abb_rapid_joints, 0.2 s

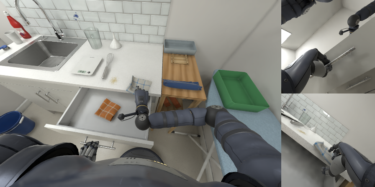R joints 54 13 -102 110 -28 -91 95, 476 79 906, 64 13 -76, 74 15 66, 38, tips 15 15 124, 15 93 125, 6 43 74, -9 40 66, -21 39 59. L joints -29 47 -66 87 -125 -108 142, 177 271 803, 98 -1 -22, -22 1 -98, 0, tips 17 -42 123, 21 -50 124, 7 -46 123, -11 -50 121, -27 -57 109. Torso joints 719. Base. Head 9 54. Camera 123 11 1420, 57 9 -81, 15 -99 0
T_ROB_R: MoveAbsJ [53.9,13.0,-102.3,110.5,-28.1,-90.6,95.3], vmax, fine, tool0;
T_ROB_R: g_MoveTo 38.4;
T_ROB_R: Set_thumb [14.9,14.6,124.5];
T_ROB_R: Set_index [14.8,92.8,125.2];
T_ROB_R: Set_middle [5.6,43.3,74.2];
T_ROB_R: Set_ring [-9.5,39.9,66.0];
T_ROB_R: Set_little [-20.8,39.4,59.3];
T_ROB_L: MoveAbsJ [-28.8,46.9,-65.5,87.1,-124.8,-107.9,141.6], vmax, fine, tool0;
T_ROB_L: g_MoveTo 0.0;
T_ROB_L: Set_thumb [16.7,-41.8,123.1];
T_ROB_L: Set_index [20.6,-50.3,124.1];
T_ROB_L: Set_middle [7.1,-46.3,123.2];
T_ROB_L: Set_ring [-11.4,-50.3,121.0];
T_ROB_L: Set_little [-26.8,-57.2,109.1];
Set_torso [718.7];
Set_base [0.0,0.0,0.0];
Set_head [8.5,54.4];

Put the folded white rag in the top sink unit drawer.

T_ROB_R: MoveAbsJ [54.1,13.2,-102.1,110.8,-27.9,-90.6,95.1], vmax, fine, tool0;
T_ROB_R: g_MoveTo 36.8;
T_ROB_R: Set_thumb [14.9,16.6,124.4];
T_ROB_R: Set_index [14.8,93.0,125.2];
T_ROB_R: Set_middle [5.6,43.3,73.5];
T_ROB_R: Set_ring [-9.5,39.9,65.9];
T_ROB_R: Set_little [-20.5,39.4,59.3];
T_ROB_L: MoveAbsJ [-29.1,47.0,-65.6,87.5,-124.8,-108.3,141.6], vmax, fine, tool0;
T_ROB_L: Set_thumb [20.8,-77.8,102.1];
T_ROB_L: Set_index [19.6,-31.3,114.1];
T_ROB_L: Set_middle [5.1,-39.1,118.4];
T_ROB_L: Set_ring [-10.9,-45.5,118.7];
T_ROB_L: Set_little [-26.4,-54.7,108.2];
